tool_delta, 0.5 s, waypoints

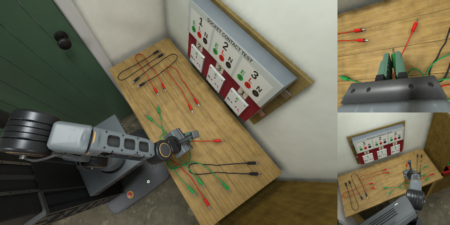R 37 690 153, 59 69 42, 54 4 -84, 12. Base. Camera 1541, -7 93 36, 100 7 0

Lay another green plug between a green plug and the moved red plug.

R497602492444498541489
